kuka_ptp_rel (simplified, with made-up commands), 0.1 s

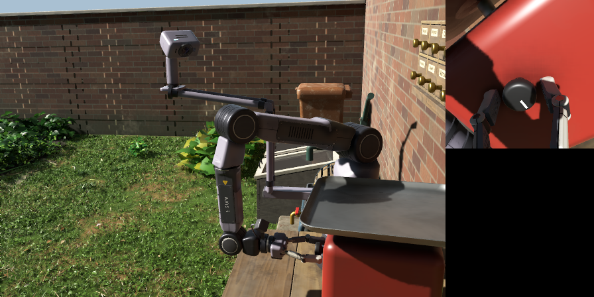R joints 53 71 112 -137 -88 -162, 238 -93 148, 10 99 0, 93 -10 -35, 44. Camera 1250 -80 655, -94 -21 -26, -21 98 -3

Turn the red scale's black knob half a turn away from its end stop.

PTP_REL {A1 0.28, A2 0.01, A3 -0.46, A4 -0.31, A5 -0.32, A6 0.31}
GRIP(84.0)
